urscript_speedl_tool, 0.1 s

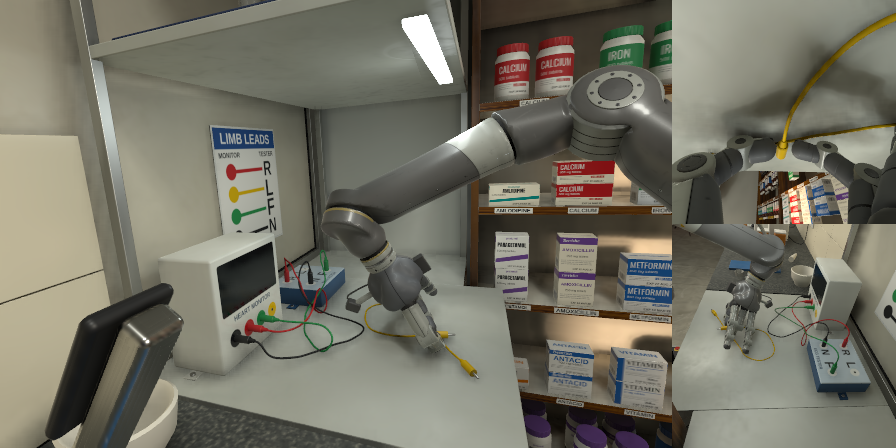R 162 343 625, 53 85 6, 6 -10 99, 16, tips 0 -21 158, 30 125 157, 0 19 161, -30 125 157. Base. Camera 352, -1 19 98, 100 6 0

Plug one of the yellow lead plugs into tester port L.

speedl(in_tool([0.002, -0.007, 0.010, 0.01, 0.05, 0.02]), a=5)
rq_move(237)
set_thumb([0.000, 0.039, -0.001])
set_index([0.000, 0.000, 0.000])
set_middle([0.000, -0.051, 0.001])
set_ring([0.000, 0.000, 0.000])
set_base([0.000, 0.000, 0.00])
